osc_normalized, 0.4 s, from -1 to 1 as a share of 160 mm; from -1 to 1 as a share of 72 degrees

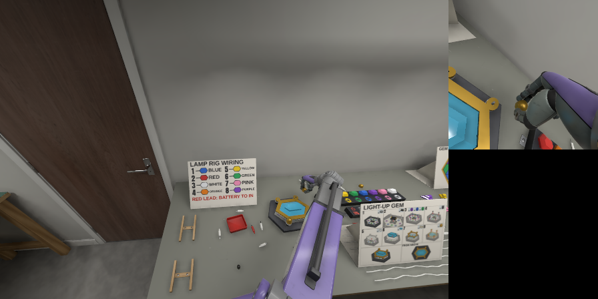R 539 -459 975, 0 -1 -100, 100 -7 0, 16, tips 15 31 121, 24 59 122, 6 65 122, -8 28 64, -17 31 56. Base. Camera 42 151 1703, 80 -17 -57, -21 -98 0

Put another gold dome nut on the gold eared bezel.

[-0.055, 0.235, -0.046, 0.000, 0.002, 0.164, 0.96, 0.000, 0.000, 0.000, 0.000, 0.000, 0.000, 0.000, 0.000, 0.000, 0.000, 0.000, 0.000, 0.000, 0.000, 0.000, 0.000, 0.000, 0.000]
